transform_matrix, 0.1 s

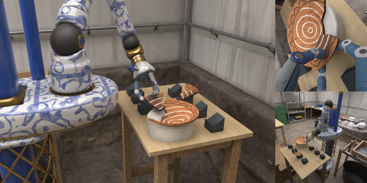R 370 -4 113, 18 -66 -73, -22 70 -68, 31, tips 0 2 141, 29 19 147, -29 19 146. Base. Camera 23 -925 529, 27 89 -37, 96 -29 -1
matrix: -0.958 -0.218 0.184 0.370 -0.285 0.696 -0.659 -0.004 0.016 -0.684 -0.729 0.113; gripper: 0.031; thumb: 0.000 0.002 0.141; index: 0.029 0.019 0.147; middle: -0.029 0.019 0.146
base: 0.000 0.000 0.000

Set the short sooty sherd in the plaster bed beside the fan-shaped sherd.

matrix: -0.953 -0.226 0.201 0.369 -0.302 0.690 -0.658 -0.005 0.010 -0.688 -0.726 0.108; thumb: 0.000 0.006 0.138; index: 0.028 0.015 0.147; middle: -0.028 0.016 0.146
